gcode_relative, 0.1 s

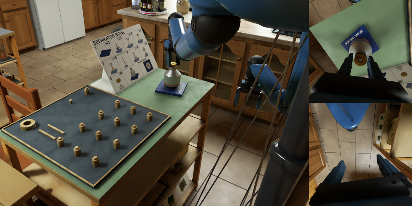R 360 -302 879, -2 1 -100, 75 66 -1, 94. L 662 -34 1036, 0 0 -100, 6 100 0, 44. Base. Camera -429 647 1579, 75 -40 -53, -45 -89 2

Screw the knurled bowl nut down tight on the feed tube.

T2 G91 G1 X0.5 Y-0.1 Z0.0 A0.0 B0.0 C11.2 S43.7
